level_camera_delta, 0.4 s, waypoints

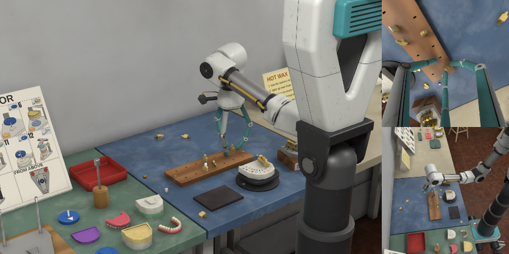R 112 835 1674, 3 100 9, 39 -9 92, 36, tips 0 -33 202, 17 10 199, -18 10 199. Base. Camera 869, 0 42 91, 100 1 0

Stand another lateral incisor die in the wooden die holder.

R501502500488402499495t500508499i500500500m500500500 B500500500
